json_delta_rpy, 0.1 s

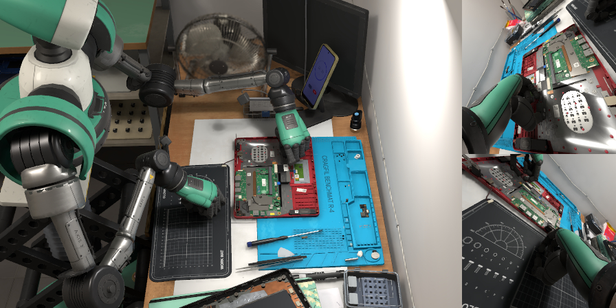R 333 -51 2, 0 1 -100, 100 -2 0, 5, tips 17 33 106, 18 62 108, 6 43 73, -10 40 65, -22 41 58. L 551 113 9, 0 -1 -100, -27 96 -1, 1, tips 18 -35 106, 18 -59 108, 6 -43 74, -10 -40 66, -21 -39 60. Base. Camera 439 -1183 1246, -2 73 -68, 100 -3 -6

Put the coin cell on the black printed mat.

{"right": {"position": {"x": 0.0, "y": 0.0, "z": 2.0}, "grip": 0.04}, "left": {"position": {"x": 0.0, "y": 0.0, "z": 3.0}, "grip": 0.06, "thumb": {"thumb_x": -0.2, "thumb_y": 3.5, "thumb_z": -0.4}, "index": {"index_x": -0.1, "index_y": -3.9, "index_z": -0.5}}}
